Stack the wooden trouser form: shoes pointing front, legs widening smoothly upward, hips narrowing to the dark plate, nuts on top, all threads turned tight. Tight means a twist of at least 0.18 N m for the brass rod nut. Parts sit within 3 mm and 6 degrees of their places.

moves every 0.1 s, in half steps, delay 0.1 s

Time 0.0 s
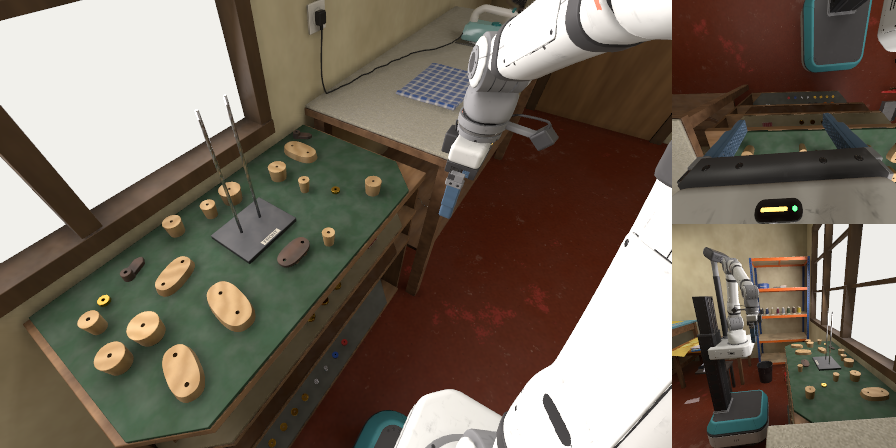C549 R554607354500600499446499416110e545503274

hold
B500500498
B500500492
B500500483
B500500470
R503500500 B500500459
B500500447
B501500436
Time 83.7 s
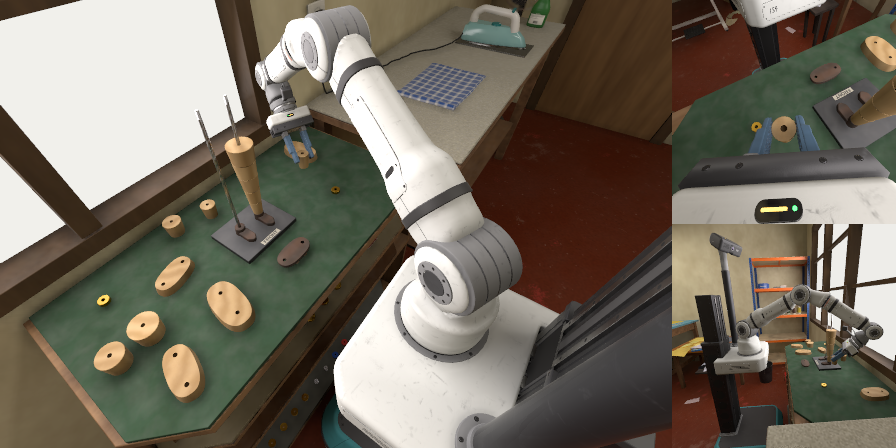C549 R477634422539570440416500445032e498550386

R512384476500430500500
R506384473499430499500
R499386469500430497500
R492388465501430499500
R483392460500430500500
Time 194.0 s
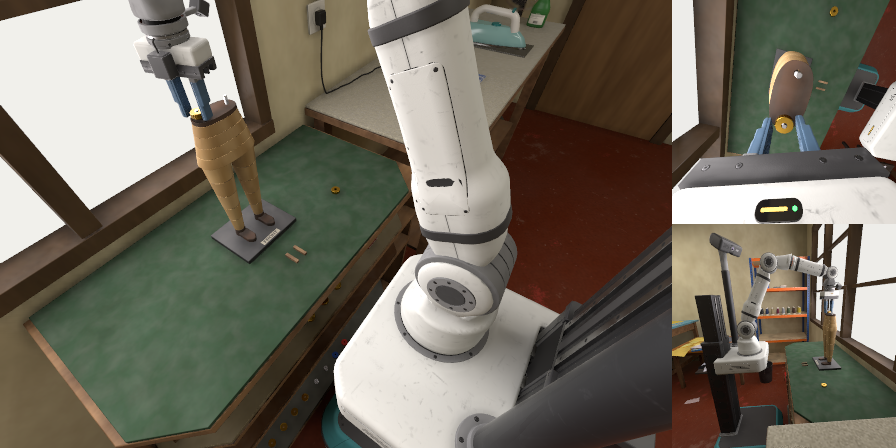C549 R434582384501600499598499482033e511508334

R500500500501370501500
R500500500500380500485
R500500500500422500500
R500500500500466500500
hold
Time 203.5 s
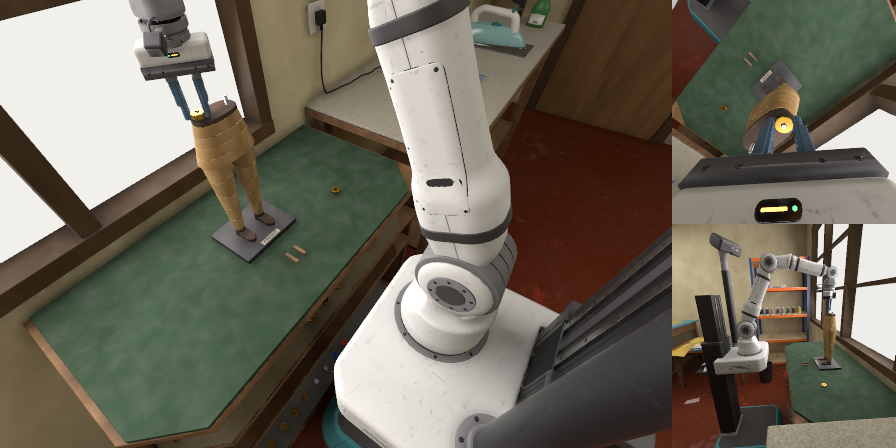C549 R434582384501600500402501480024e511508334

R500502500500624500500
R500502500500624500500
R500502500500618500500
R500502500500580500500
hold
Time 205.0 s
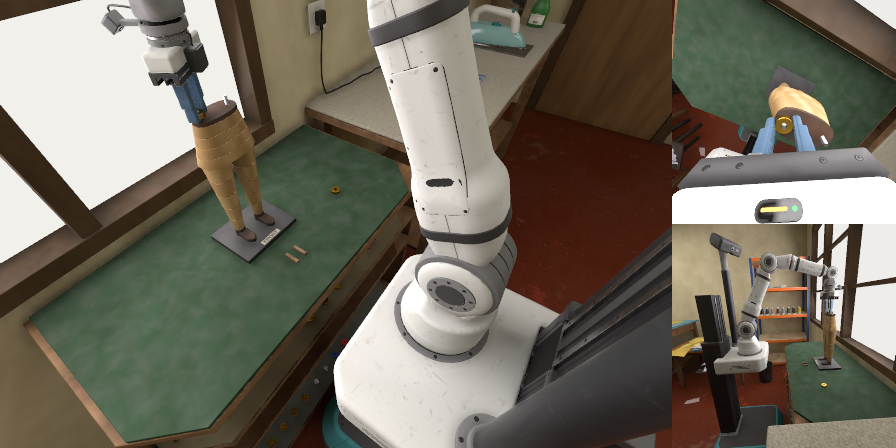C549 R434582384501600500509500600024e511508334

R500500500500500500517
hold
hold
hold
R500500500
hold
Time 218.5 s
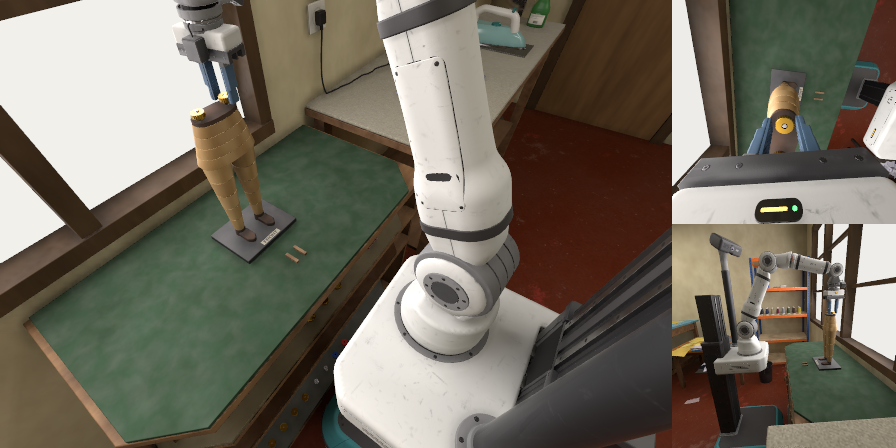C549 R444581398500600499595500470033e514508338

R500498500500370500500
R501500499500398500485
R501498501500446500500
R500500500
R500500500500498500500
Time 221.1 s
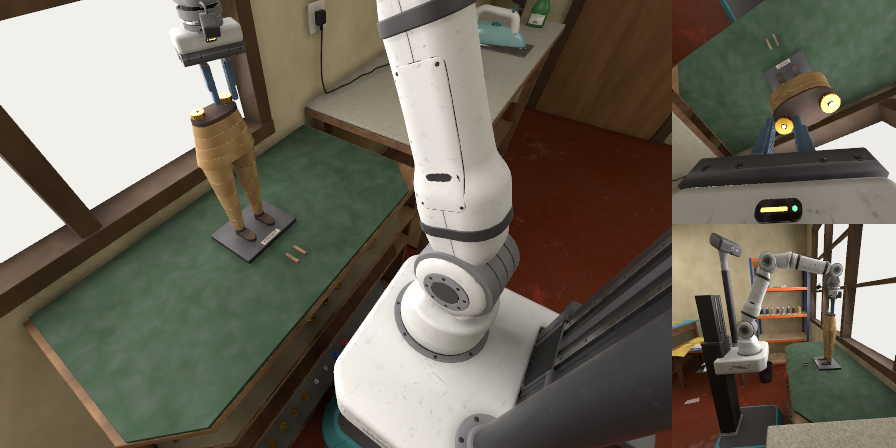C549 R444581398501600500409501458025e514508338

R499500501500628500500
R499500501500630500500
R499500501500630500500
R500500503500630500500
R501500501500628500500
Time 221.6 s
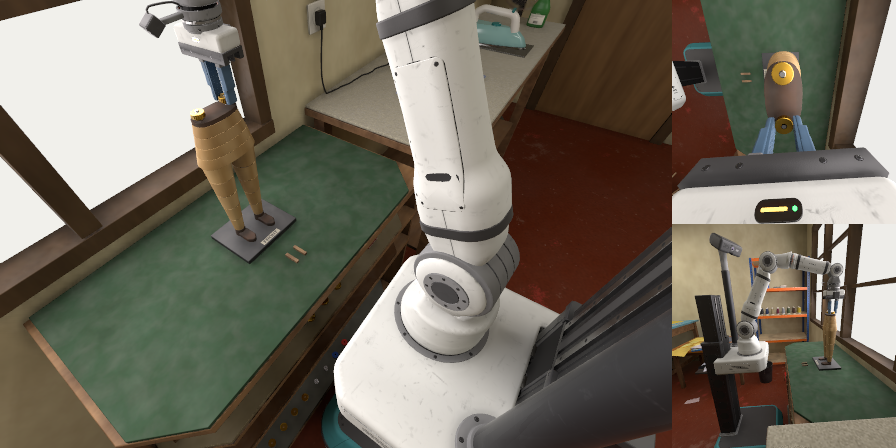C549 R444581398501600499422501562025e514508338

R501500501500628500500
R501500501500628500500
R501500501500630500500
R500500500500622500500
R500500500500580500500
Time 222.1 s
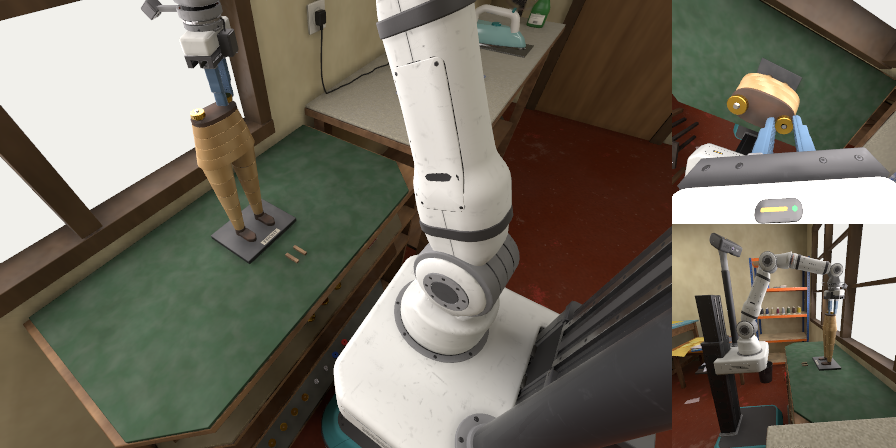C549 R444581398500600499521501598025e514508338

R500500500500534500500
hold
hold
R500500500500500500510
R500500500500500500508
hold
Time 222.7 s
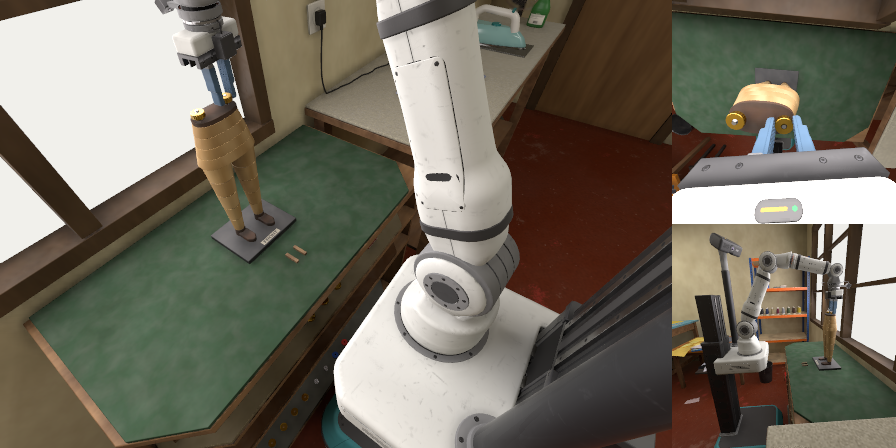C549 R444581398500600500544500590025e514508338

hold
R501500499500492500500
R501500499500450500500
R500500500500404500500
R500500500500378500500
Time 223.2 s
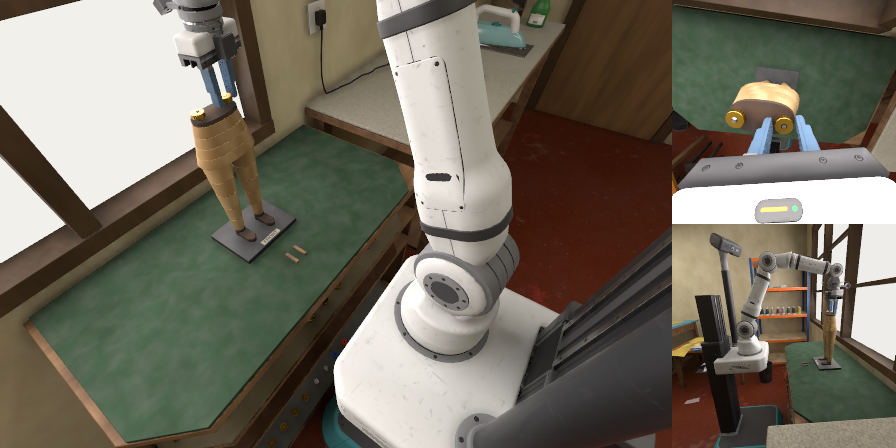C549 R444581398500600499533500594033e514508338

R500500500500372500500
R500498500500370500500
R500498500500370500500
R500500500500372500500
R500500500500372500500
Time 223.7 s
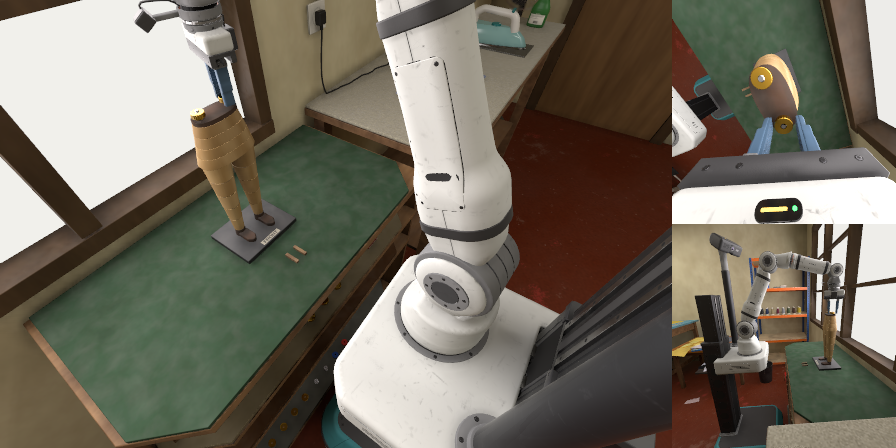C549 R444581398501600499432501573033e514508338

R500500500500372500500
R500500500500370500500
R501500499500370500500
R501500499500372500500
R500498500500372500500
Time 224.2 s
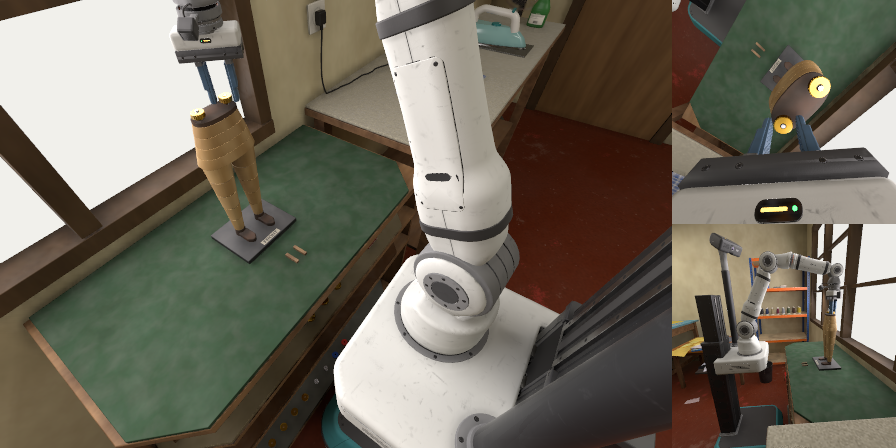C549 R444582398501600499404501472033e513508338

R500500500500372500500
R501500501500370500500
R501500501500370500500
R500498500500372500500
R500500500500372500500
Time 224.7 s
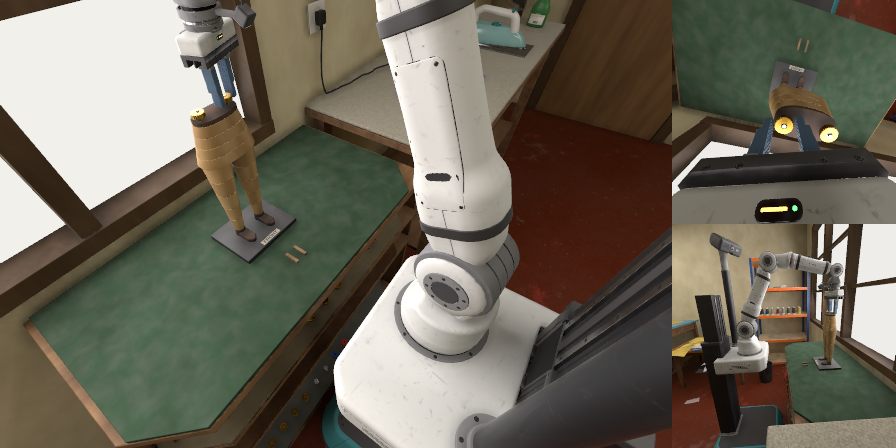C549 R444581398501600499483500402033e514508338

R500500500500372500500
R500500500500370500500
R500500500500370500500
R500500500501370501500
R501498499501372501500
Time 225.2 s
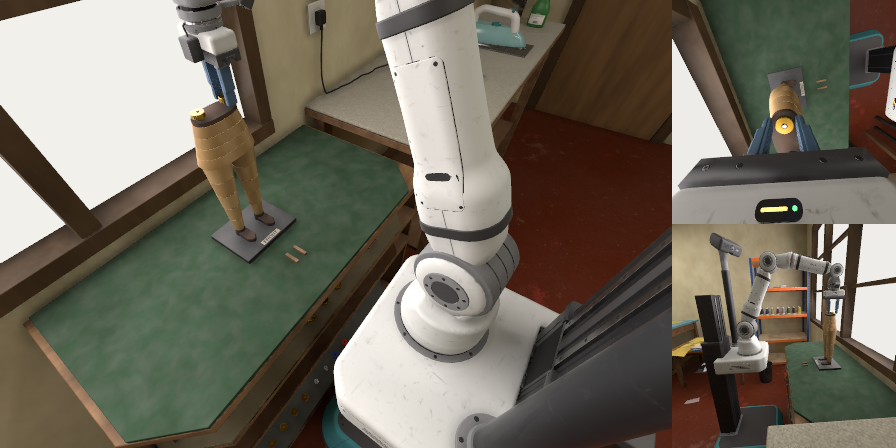C549 R444582398501600499580499441033e513508338

R501498499500372500500
R500500500500372500500
R500500500500380500485
R500500500500420500500
R501498499500466500500
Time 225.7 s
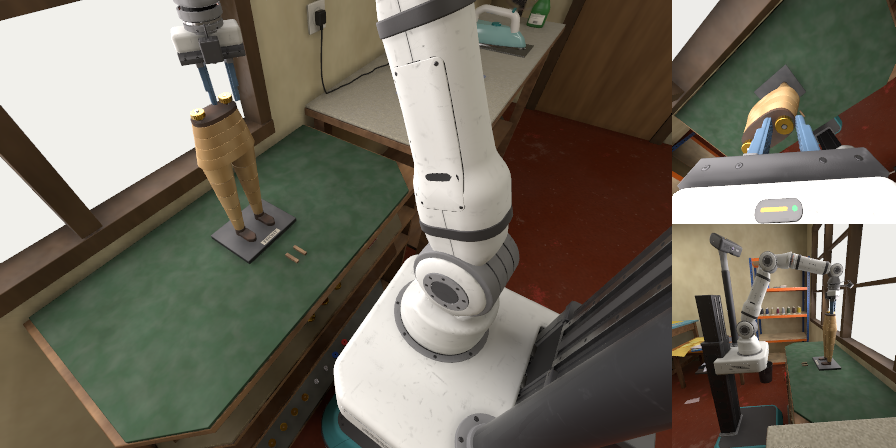C549 R444582398501600500590500544030e514508338

R500500500
hold
hold
R500500500500550500500
R500500500500598500500
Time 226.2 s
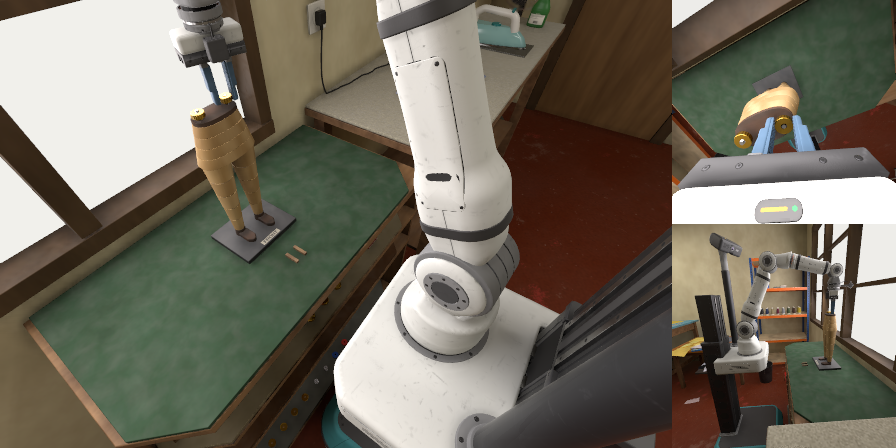C549 R444581398501600500583500556025e514508338

R500500500500626500500
R500500500500628500500
R500500500500630500500
R500500500500628500500
R500500500500628500500
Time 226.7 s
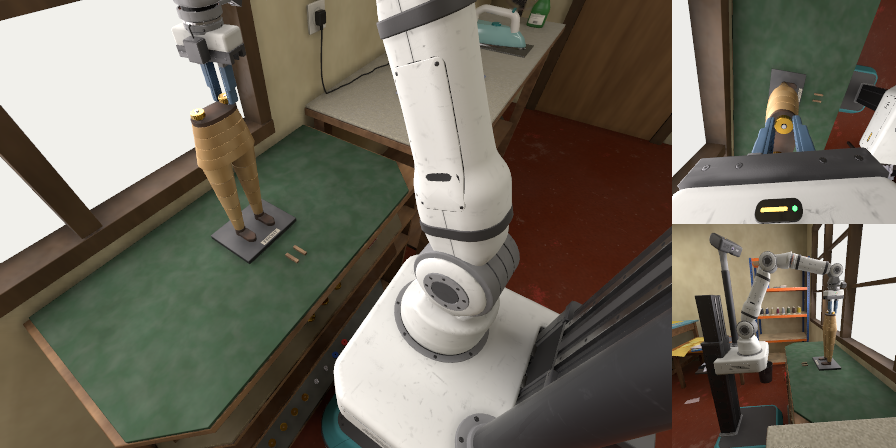C549 R444581398501600500588499453025e514508338

R500500500500628500500
R500500500500630500500
R500500500500630500500
R500500500500630500500
R500500500500628500500
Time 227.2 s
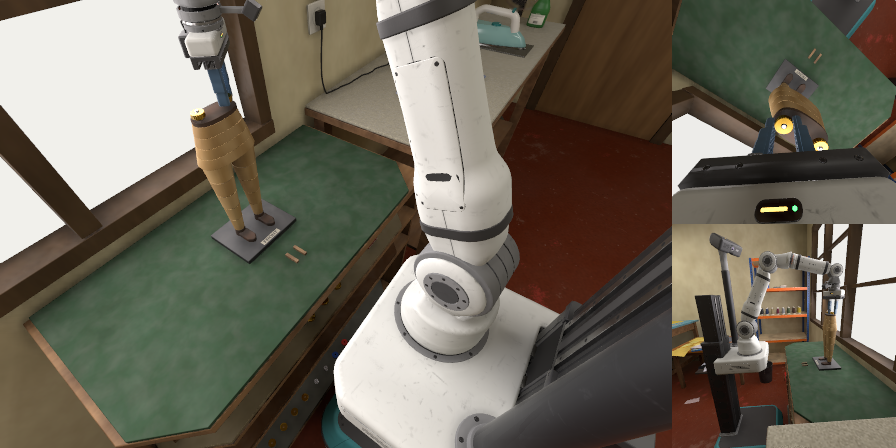C549 R444582398501600500498500400025e514508338

R500500500500628500500
R500500500500630500500
R500500500500630500500
R500500500500628500500
R500500500500628500500
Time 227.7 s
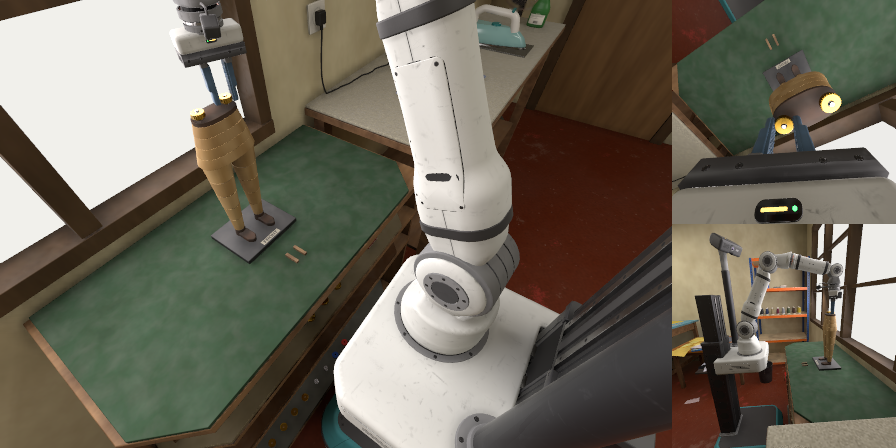C549 R444582398501600499409501458025e514508338

R500500500500630500500
R500500500500630500500
R500500500500628500500
R500500500500628500500
R500500500500630500500
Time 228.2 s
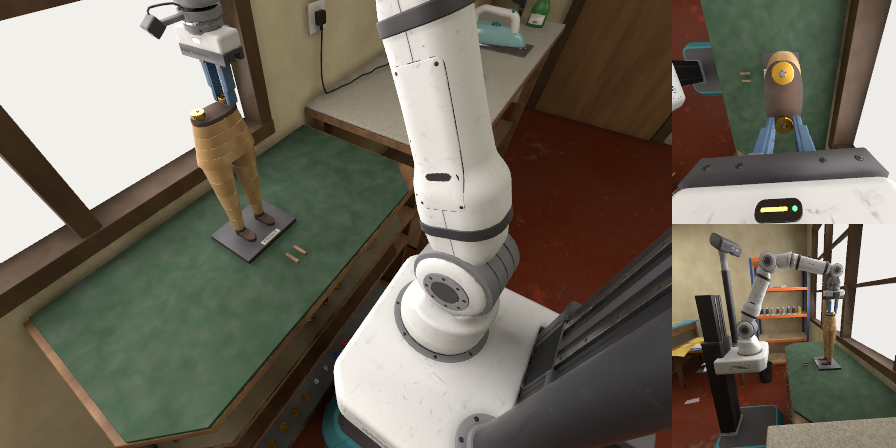C549 R444582398501600499421501562025e514508338

R500500500500630500500
R500500500500628500500
R500500500500628500500
R500500500500622500500
R500500500500580500500
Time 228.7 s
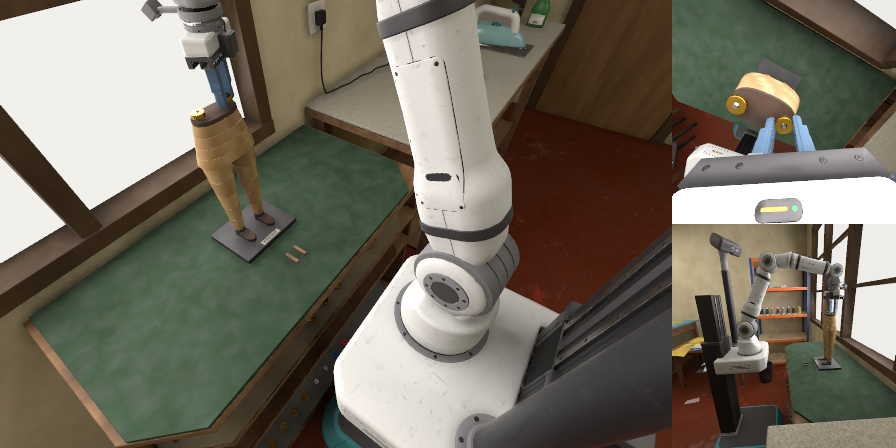C549 R444582398501600499520500598025e514508338

R500500500500534500500
hold
hold
R500500500500500500510
R500500500500500500508
hold
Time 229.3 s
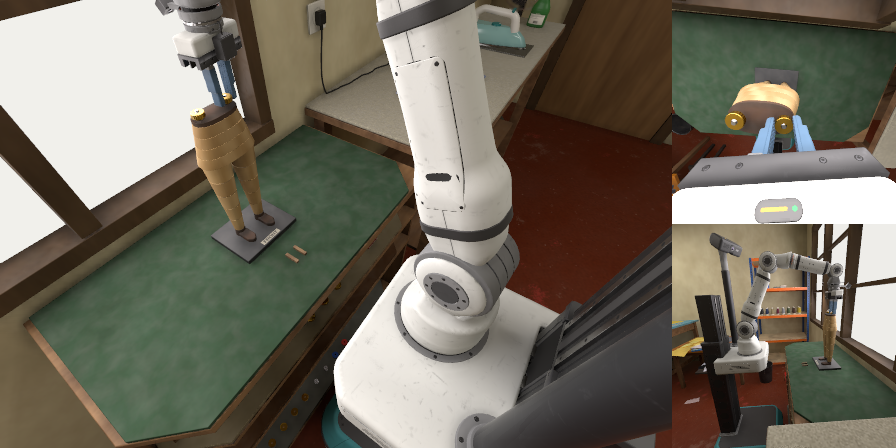C549 R444582398501600500544500590025e514508338

hold
R500498500500492500500
R500498500500450500500
R500500500500404500500
R500500500500378500500
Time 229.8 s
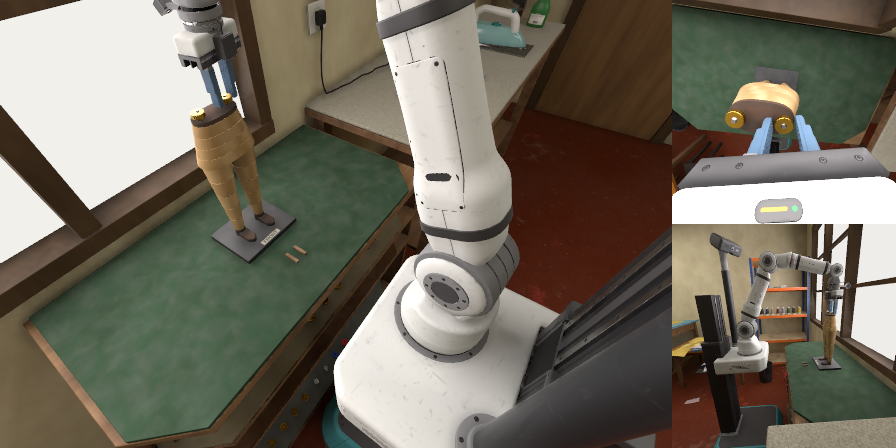C549 R444582398501600500533500594033e514508338

R500500500500372500500
R500500500500372500500
R501500499500370500500
R501500499500370500500
R500498500500372500500
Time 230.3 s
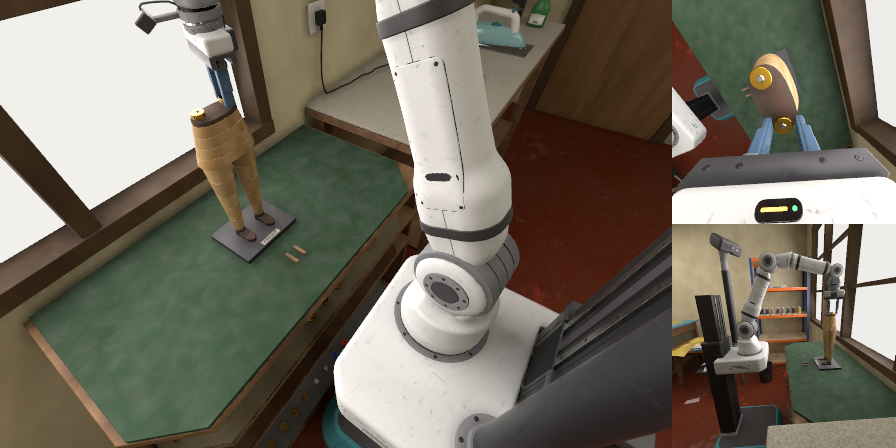C549 R444582398501600500432501574033e514508338

R500500500500372500500
R500500500500372500500
R500500500500370500500
R500498500500370500500
R500500500500372500500
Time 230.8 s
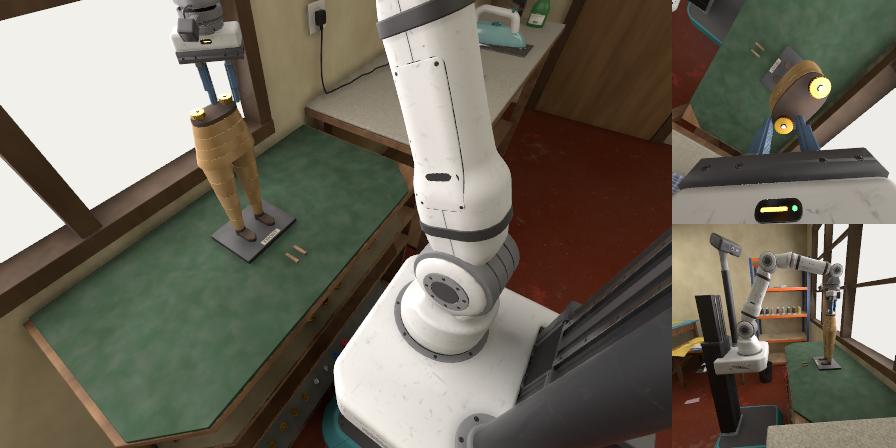C549 R444582398501600500404501472033e514508338

R500500500500372500500
R500500500500372500500
R500498500500370500500
R500500500500370500500
R501500499500372500500
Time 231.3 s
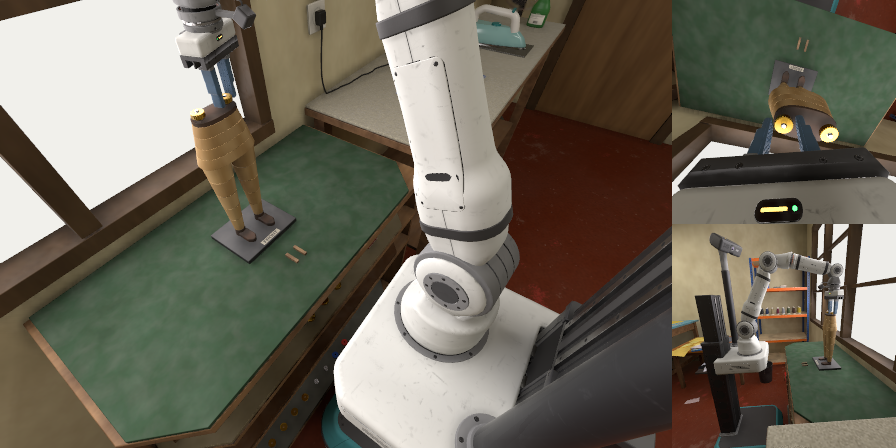C549 R444582398501600499482499402033e513508338

R501500499500372500500
R500498500501372501500
R500498500501370501500
R501500501500370500500
R500500500501370499500
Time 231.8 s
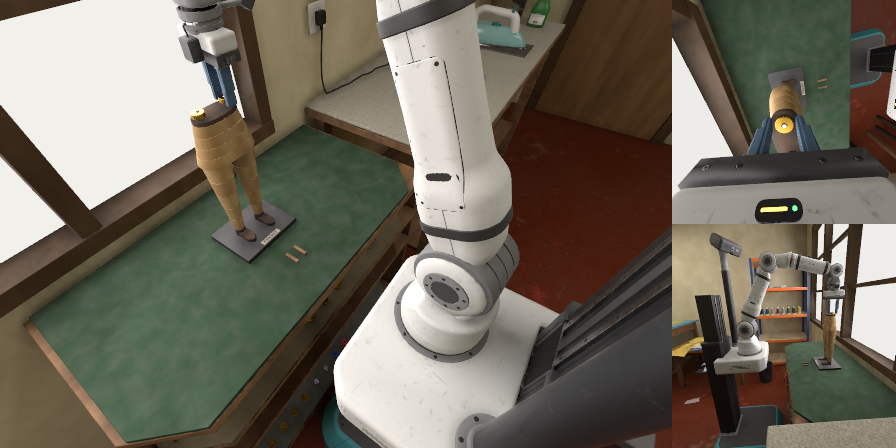C549 R444582398500600500580499440033e514508338

R500500500500372500500
R500500500500372500500
R501500501500380500485
R500500500500420500500
R501498499500466500500
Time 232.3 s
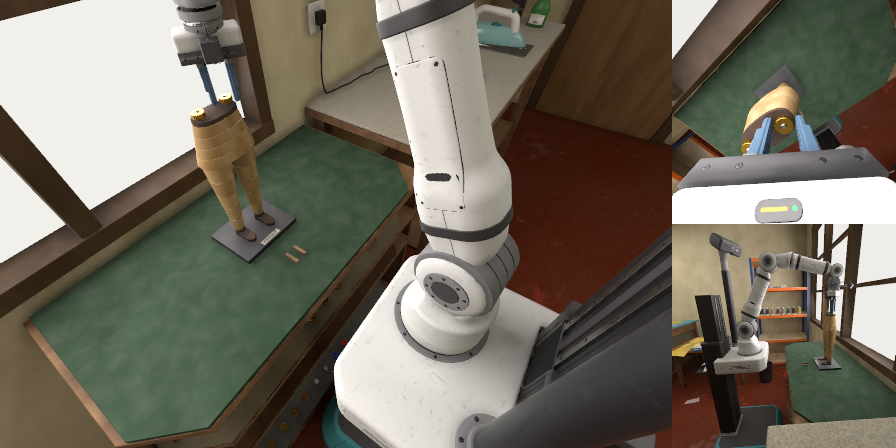C549 R444582398501600500590499544033e513508338

R501498499
hold
hold
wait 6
R500496497500550500500
R500496497500598500500
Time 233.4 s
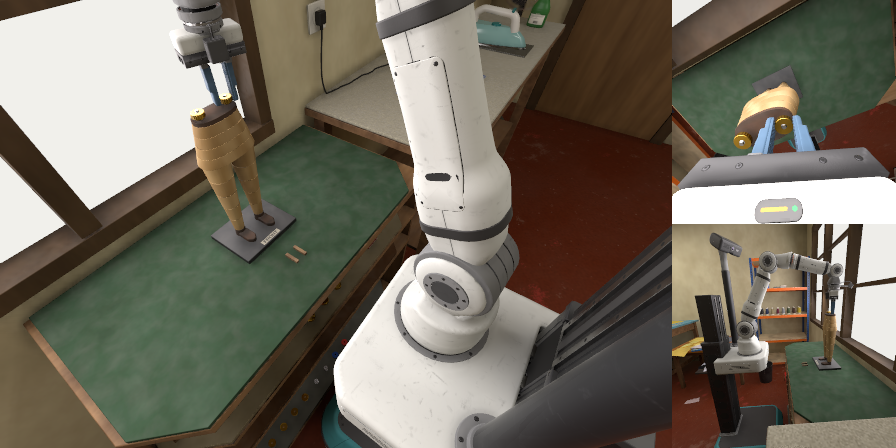C549 R444582398501600500582499557025e514508338

R500496497500626500500
R500496497500628500500
R500496497500630500500
R500496497500630500500
R500496497500630500500
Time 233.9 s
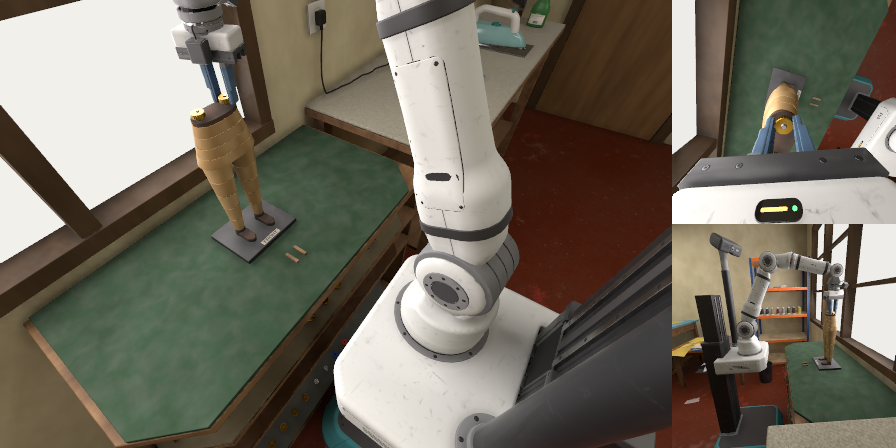C549 R444582398501600499593499465025e514508338

R500496497500630500500
R500496497500630500500
R500496497500630500500
R500496497500630500500
R499496499500630500500
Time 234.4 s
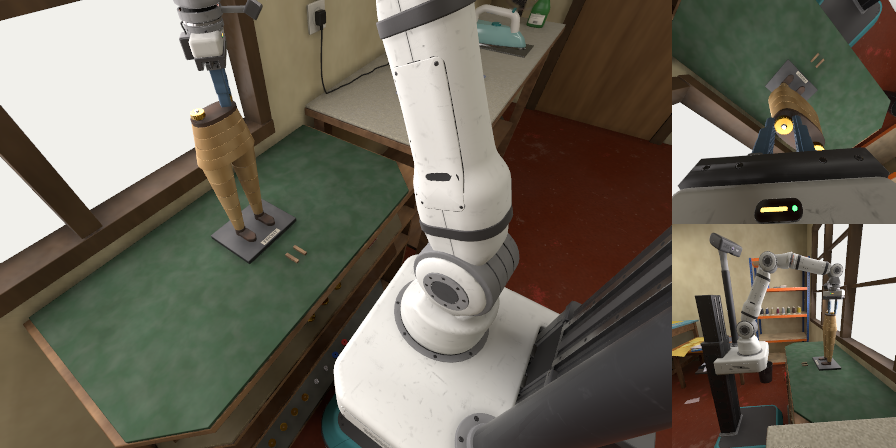C549 R444582398501600499510499400025e514508338

R499496499500630500500
R499496499500630500500
R499496499501630501500
R499496499501630501500
R500496500500628500500
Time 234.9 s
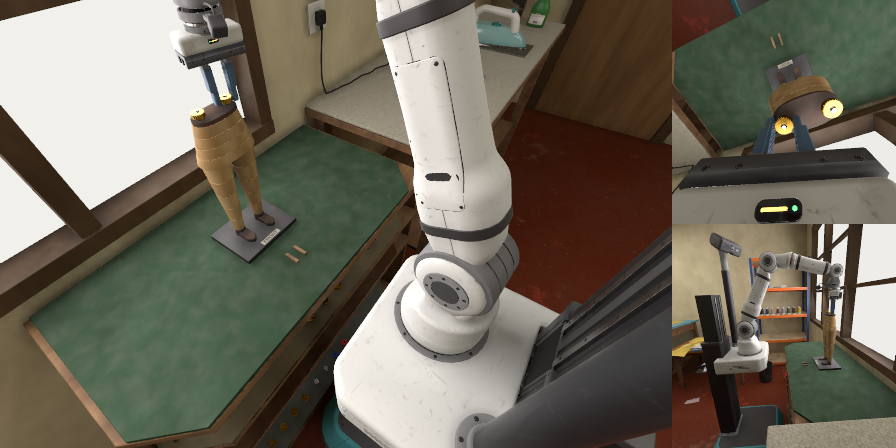C549 R444582398501600499415501448025e514508338

R500496500500628500500
R500496500500630500500
R500496500500630500500
R501496499500630500500
R501496499500628500500
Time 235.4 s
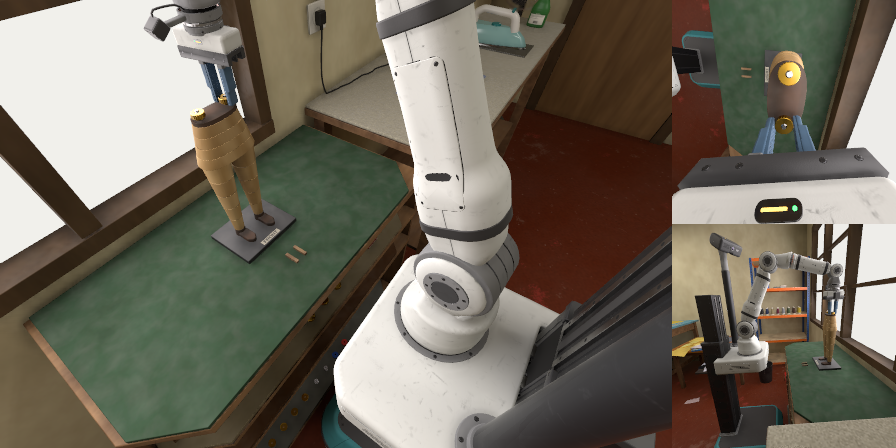C549 R444582398501600499415501553025e514508338

R501496499500628500500
R501496499500628500500
R501496499500630500500
R501496499500622500500
R501496499500580500500
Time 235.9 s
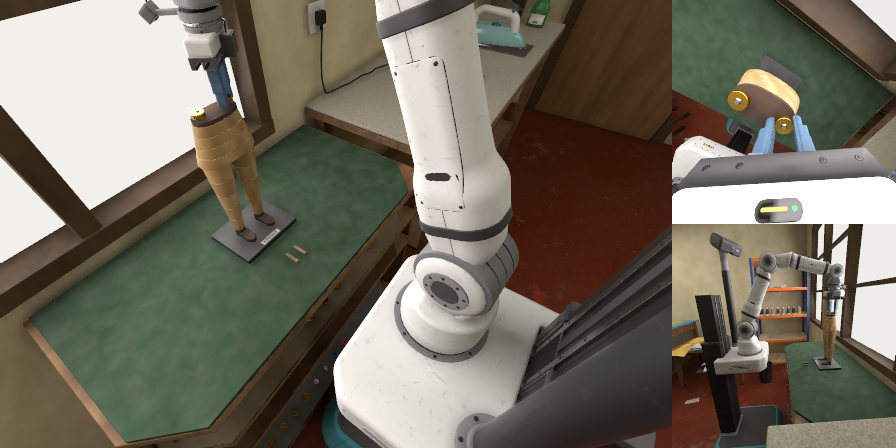C549 R444582398501600499510501600025e514508338

R501496499500534500500
hold
hold
R501496499500500500510
R501496499500500500508
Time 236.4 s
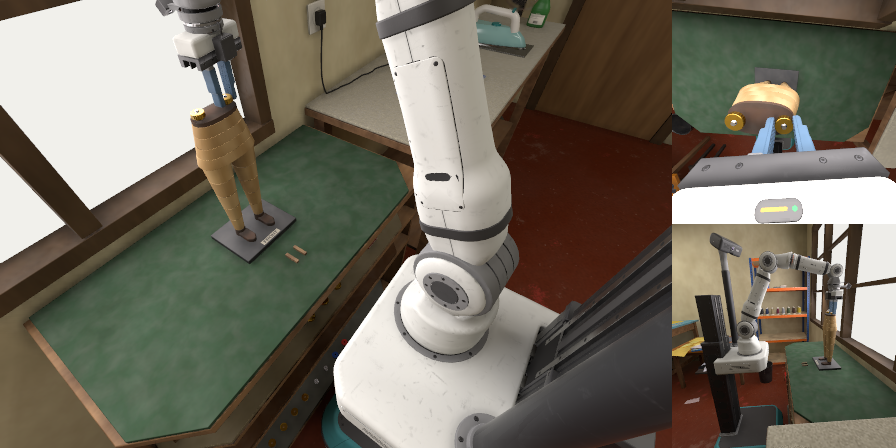C549 R444582398501600499544500590025e514508338

hold
hold
R500502500500492500500
R500500500500452500500
R500500500500410500500
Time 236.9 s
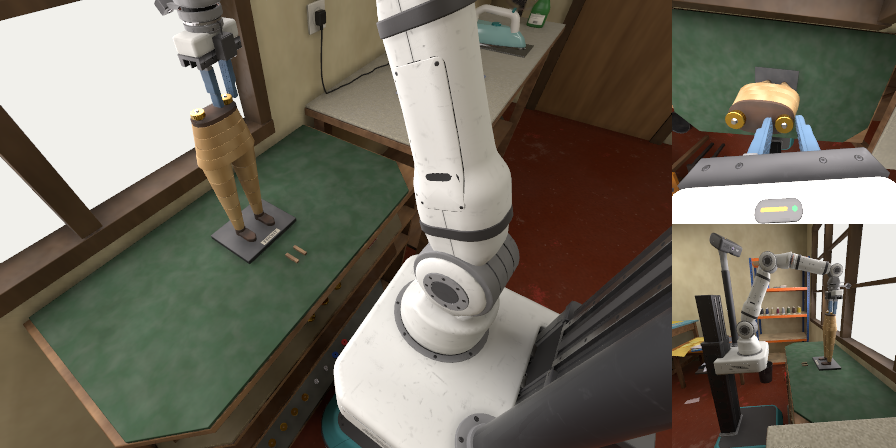C549 R444582398501600499540500591033e514508338

R500500500500384500500
R500500500500380500500
R501500499500378500500
R501500499500378500500
R500500500500378500500
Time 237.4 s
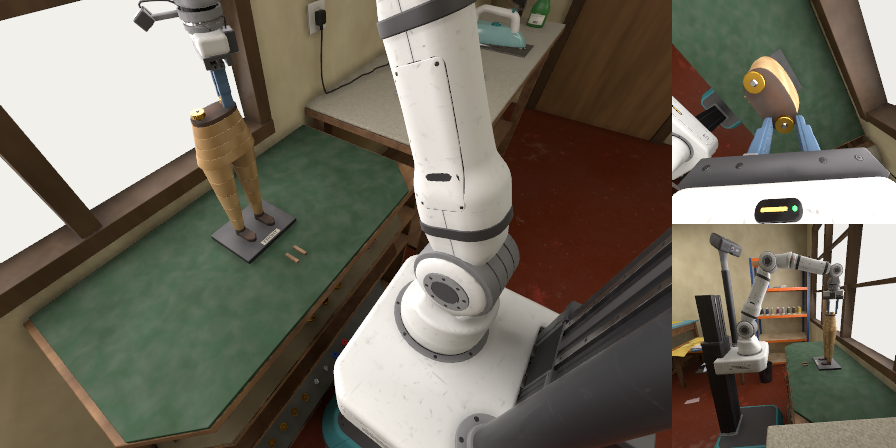C549 R444582398501600500446501584033e514508338

R500498500500380500500
R500498500500380500500
R500500500500380500500
R500500500500378500500
R500500500500378500500
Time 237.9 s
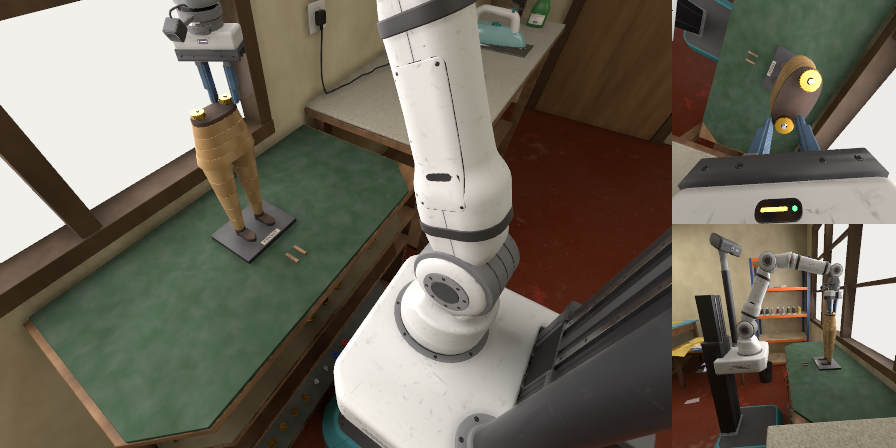C549 R444582398501600500400501496033e514508338

R500498500500378500500
R500500500500378500500
R500500500500378500500
R500500500500380500500
R501498499500380500500
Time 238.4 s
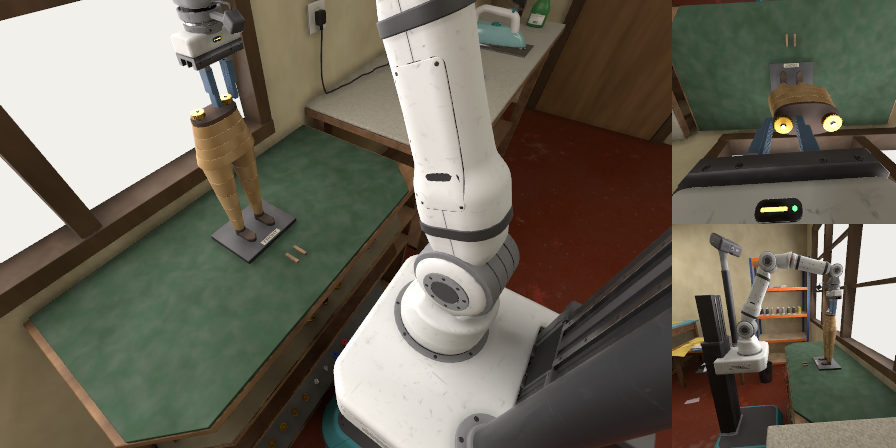C549 R444582398501600499454500411033e514508338

R501500499500378500500
R500500500500378500500
R500500500501378501500
R500498500501380501500
R501498499500380500500
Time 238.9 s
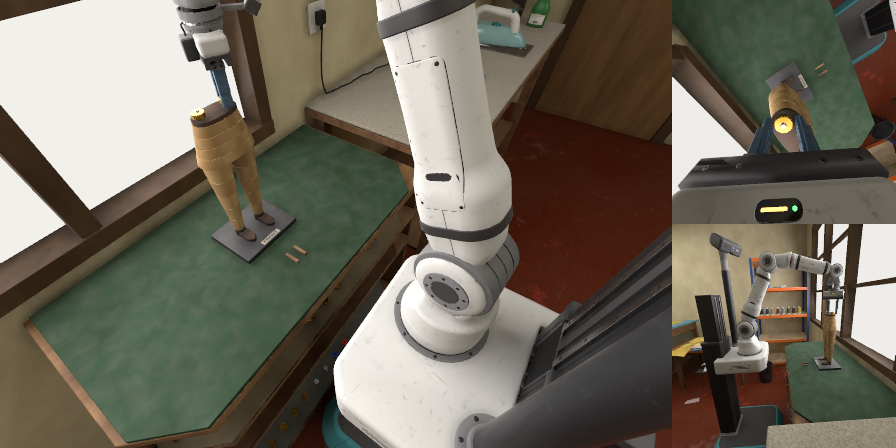C549 R444582398500600499554499416033e514508338

R500500500501378499500
R499502501501378499500
R500500500500378500500
R501498499500386500481
R501498501500426500500
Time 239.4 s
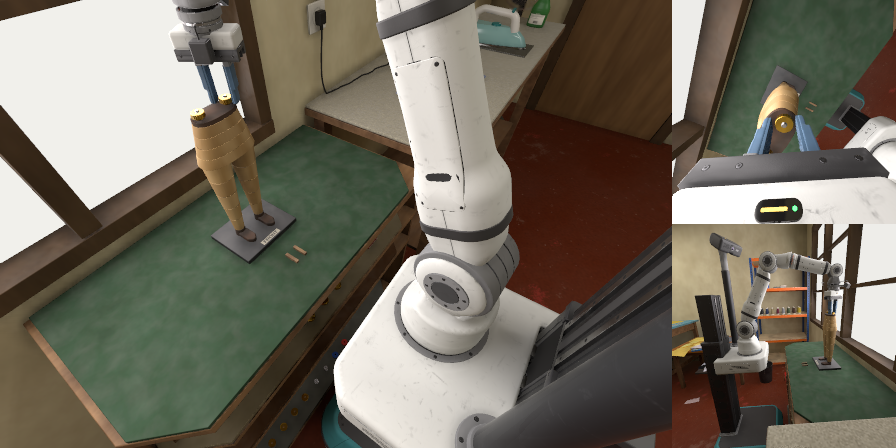C549 R444582398501600499600499504033e514508338

R500500500500468500500
R500500500
hold
hold
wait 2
R500502500500550500500
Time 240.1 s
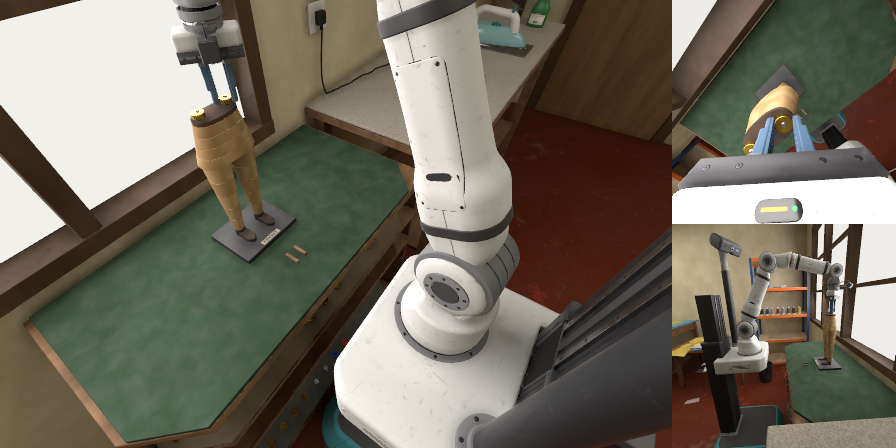C549 R444581398501600500596499527024e514508338

R500502500500600500500
R500502500500628500500
R500502500500630500500
R500502500500630500500
R500502500500630500500
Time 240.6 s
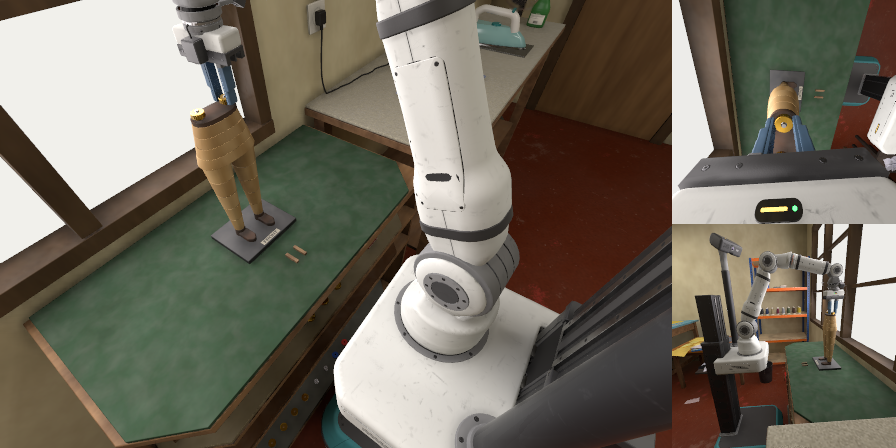C549 R444582398501600500583499444024e514508338

R500502500500630500500
R501502499500630500500
R501502499500630500500
R501502499500630500500
R501502499500630500500
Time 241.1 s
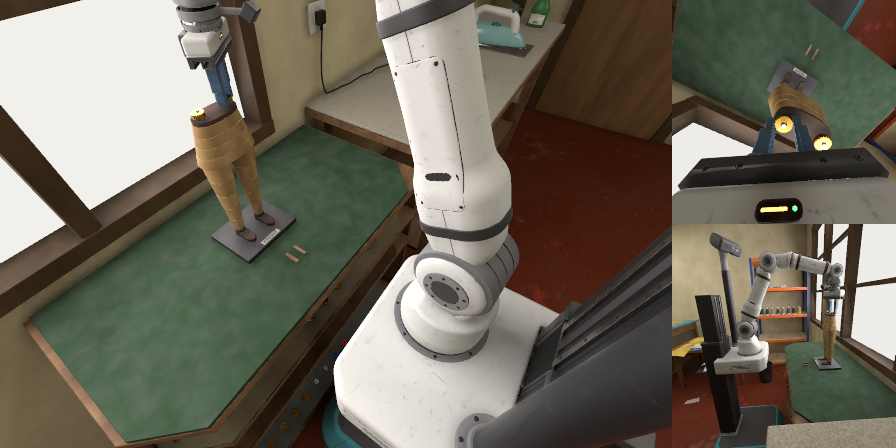C549 R444582398501600500487500401024e514508338

R501502499500630500500
R501502499500630500500
R501502499500630500500
R500502497500630500500
R500502497499630501500
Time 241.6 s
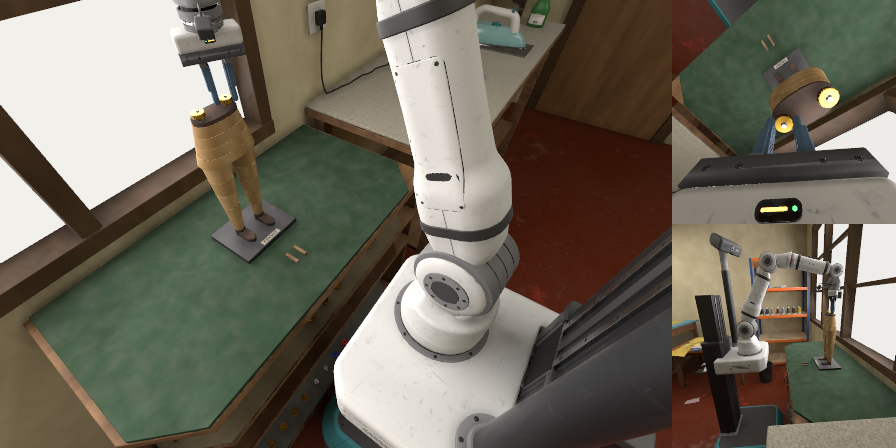C549 R444582398501600500406501467024e514508338

R500502497499630501500
R500502497499630501500
R500502497500632500500
R500502497500624500500
R499502499500582500500
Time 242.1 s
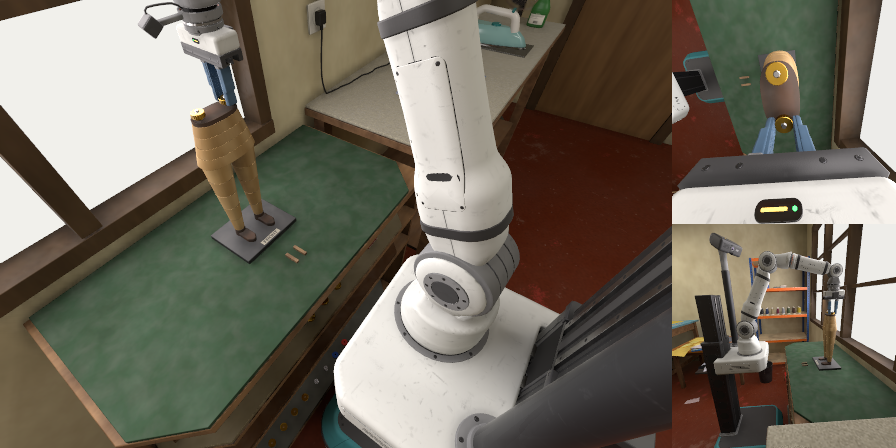C549 R444582398501600500428500570025e514507338

hold
R503500500500508500500
hold
hold
R503500500500500500517
hold
